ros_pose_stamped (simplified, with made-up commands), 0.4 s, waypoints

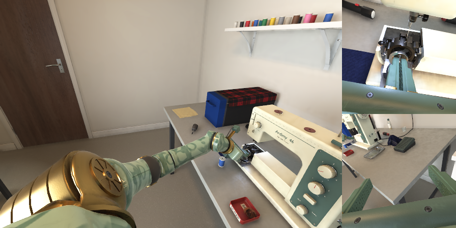R 296 -452 157, 79 55 -26, 57 -82 0, 106. L 701 412 65, 83 -15 -53, -22 -97 -6, 3. Base. Head 63 27. Camera 146 81 554, 41 79 -46, 89 -46 0
right_pose: {position: {x: 0.2959, y: -0.4517, z: 0.1569}, orientation: {x: -0.756, y: -0.239, z: -0.582, w: 0.181}}
right_gripper: {position: 0.1055}
left_pose: {position: {x: 0.7010, y: 0.4119, z: 0.0653}, orientation: {x: 0.868, y: -0.108, z: 0.484, w: 0.029}}
left_gripper: {position: 0.0025}
base: {forward: 0.0000, left: 0.0000, turn_left: 0.000}
head: {pan: 1.094, tilt: 0.476}

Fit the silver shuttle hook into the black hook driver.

right_pose: {position: {x: 0.2957, y: -0.4515, z: 0.1571}, orientation: {x: -0.756, y: -0.239, z: -0.582, w: 0.181}}
left_pose: {position: {x: 0.7079, y: 0.4103, z: 0.0642}, orientation: {x: 0.860, y: -0.107, z: 0.498, w: 0.031}}
left_gripper: {position: 0.0000}
